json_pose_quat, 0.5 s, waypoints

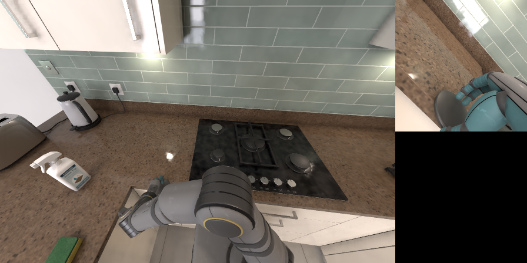R 260 372 21, 29 -1 -96, 96 -1 29, 46, tips 13 10 104, 18 68 105, 3 68 105. Base. Head 6 43. Camera 21 169 619, 73 8 -68, 11 -99 0
{"arm": {"position": [0.260, 0.372, 0.021], "rotation": [0.106, 0.702, 0.697, 0.102], "gripper": 0.046, "thumb": [0.013, 0.010, 0.104], "index": [0.018, 0.068, 0.105], "middle": [0.003, 0.068, 0.105]}, "base": [0.000, 0.000, 0.000], "head": [0.111, 0.750]}

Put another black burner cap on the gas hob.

{"arm": {"position": [0.254, 0.373, 0.007], "rotation": [0.302, 0.640, 0.639, 0.301], "thumb": [0.012, 0.010, 0.105], "middle": [0.003, 0.069, 0.105]}}
